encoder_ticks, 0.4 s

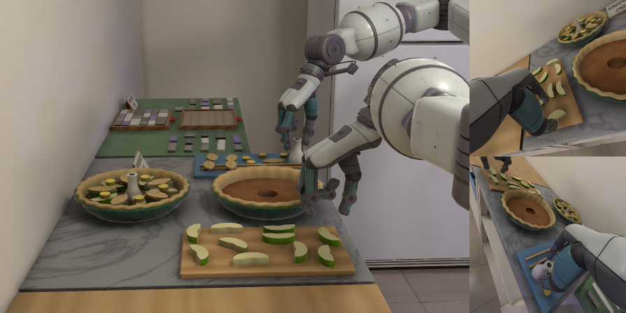R joints 56 102 -29 125 102 -40 -11, 572 -420 72, 0 1 -100, 81 58 0, 27, tips 22 25 153, 22 91 155, 9 54 93. L joints 128 39 -92 136 56 -99 105, 588 39 77, 0 0 -100, -98 -18 0, 27, tips 22 -25 153, 22 -91 155, 9 -54 93. Torso joints 292. Camera 825 1078 513, -6 -95 -30, -100 6 0
2691,3212,1716,3465,3213,1588,1926,27,22,25,153,22,91,155,9,54,93,3506,2488,996,3596,2680,925,3248,27,22,-25,153,22,-91,155,9,-54,93,292

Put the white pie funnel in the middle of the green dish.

2690,3210,1717,3463,3213,1586,1924,20,22,30,153,22,86,155,9,54,93,3506,2488,996,3596,2680,925,3248,27,21,-25,153,22,-90,155,9,-54,93,292
